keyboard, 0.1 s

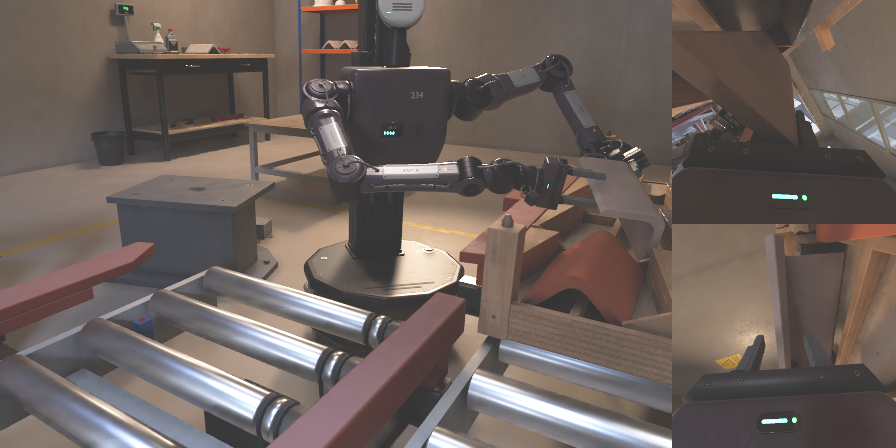R 590 296 1168, 97 10 -22, -6 98 20, 56. L 716 288 1265, -33 7 -94, 74 -60 -30, 31. Camera 919, 0 31 95, 100 0 0

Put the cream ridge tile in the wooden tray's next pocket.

R> a19 r2 w4 L> d3 s1 k1 e2 l2 x30
